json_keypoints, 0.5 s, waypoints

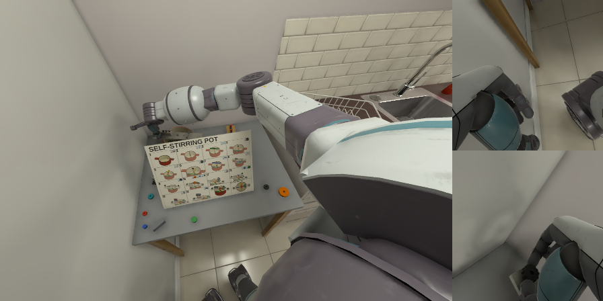R 860 -100 888, 4 1 -100, 100 -8 4, 13, tips 24 34 133, 26 80 135, 9 55 88. L 79 221 561, -45 -1 -89, -89 0 45, 30, tips 21 -33 153, 30 -83 154, 6 -83 155. Base. Head -36 51. Camera 104 -45 1532, 51 -37 -78, -59 -81 0
{"right": {"points": [854.6, -100.8, 1007.9, 843.2, -98.5, 887.3, 876.0, -101.3, 888.6], "thumb": [23.9, 34.3, 133.3], "index": [26.1, 80.3, 135.3], "middle": [8.9, 55.0, 87.9]}, "left": {"points": [133.1, 222.2, 668.5, 57.1, 221.3, 572.4, 101.4, 221.5, 550.1], "thumb": [21.0, -33.1, 152.9], "index": [29.6, -82.9, 154.4], "middle": [6.0, -83.3, 154.9]}, "base": [0.0, 0.0, 0.000], "head": [-0.628, 0.891]}

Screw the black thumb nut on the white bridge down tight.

{"right": {"points": [854.9, -100.6, 1007.8, 847.3, -98.6, 887.4, 872.4, -100.7, 888.4], "thumb": [8.1, 39.5, 133.1], "index": [40.8, 74.1, 135.2], "middle": [8.9, 55.1, 87.2]}, "left": {"points": [132.9, 222.2, 668.4, 56.8, 221.3, 572.3, 101.3, 221.5, 550.0], "thumb": [21.0, -32.9, 153.0], "index": [29.6, -83.6, 154.6], "middle": [6.0, -83.1, 155.3]}}
